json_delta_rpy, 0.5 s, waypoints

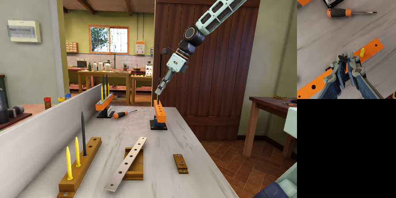R 514 -333 165, 49 -8 -87, -17 -99 0, 6. Base. Camera 457 424 293, 14 -97 -22, -99 -15 3

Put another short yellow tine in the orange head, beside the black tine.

{"arm": {"position": {"x": 0.0, "y": 0.0, "z": -1.0}, "rotation": {"roll": 0.1, "pitch": 0.1, "yaw": 0.0}, "grip": 0.14}, "base": {"forward": -0.1, "left": 0.1, "turn_left": 0.0}}
